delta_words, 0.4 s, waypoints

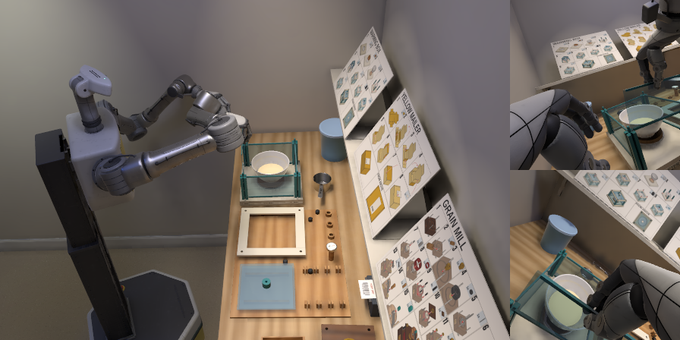R -125 1176 1658, 11 99 -3, 99 -11 -8, 0, tips 17 42 134, 26 56 136, 7 58 135, -11 46 60. L -231 1197 1881, 37 83 -42, -89 44 9, 40, tips 14 -23 134, 26 -79 135, 7 -79 135, -11 -43 71. Base. Camera 1432, -4 63 78, 100 6 0

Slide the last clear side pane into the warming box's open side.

R left 1 up 14 tipaway 0t499516494i497491496m499494497r500499501 L right 0 open 1t500499500m500500500r500500500
